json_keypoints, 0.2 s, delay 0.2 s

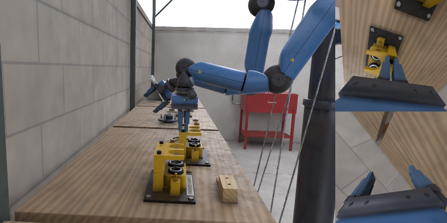R 516 -469 170, 61 -44 -66, -34 62 -71, 94. L 494 -44 127, 1 0 -100, 97 -23 0, 12. Base. Camera 865 967 348, -29 -95 -15, -96 29 3
{"right": {"points": [442.8, -416.9, 249.6, 534.9, -504.2, 210.5, 496.5, -434.2, 129.4]}, "left": {"points": [493.1, -44.0, 247.2, 509.3, -47.5, 127.3, 478.3, -40.3, 127.1]}, "base": [0.0, 0.0, 0.000]}

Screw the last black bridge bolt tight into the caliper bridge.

{"right": {"points": [442.5, -416.8, 250.1, 534.6, -504.1, 211.0, 496.3, -434.1, 129.9]}, "left": {"points": [492.4, -44.1, 246.9, 515.8, -49.2, 127.0, 470.2, -38.6, 126.8]}, "base": [-0.1, -0.1, 0.000]}
